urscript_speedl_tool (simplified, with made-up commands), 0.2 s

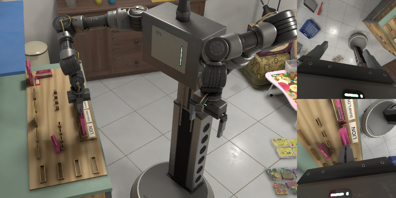R -330 1262 1477, 1 100 0, 97 -1 26, 3. L 217 866 945, 0 100 0, -70 0 71, 110. Base. Camera 1439, 1 62 78, 100 -2 0

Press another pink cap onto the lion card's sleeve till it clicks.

right: speedl(in_tool([0.000, 0.001, -0.002, 0.00, 0.00, 0.00]), a=5)
right: rq_move(255)
left: speedl(in_tool([0.000, 0.000, 0.000, 0.00, 0.00, 0.00]), a=5)
left: rq_move(0)
set_base([0.000, 0.000, 0.00])
